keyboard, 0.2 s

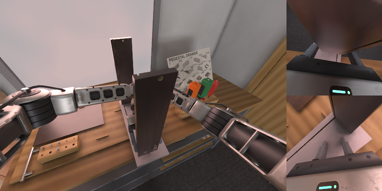R -42 490 457, -55 83 10, 15 -2 99, 44. L 18 413 194, 21 75 -63, -94 -1 -33, 87. Base. Camera 541, 0 66 75, 100 0 0

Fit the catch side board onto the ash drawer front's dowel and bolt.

L> f4 x21
